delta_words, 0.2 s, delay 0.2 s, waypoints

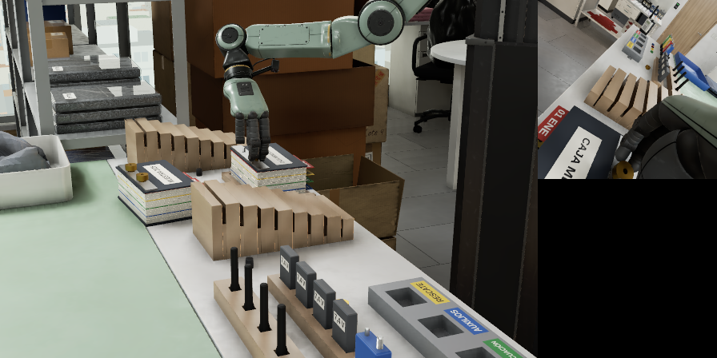R -35 474 1660, 0 100 0, 24 0 -97, 19, tips 20 38 148, 30 77 150, 8 76 150, -13 48 79. Base. Camera 583, 0 31 95, 100 1 0

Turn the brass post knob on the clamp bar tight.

R right 1 down 1 cw 10 close 19t502521494i499490498m499488496r500500494 B501500501
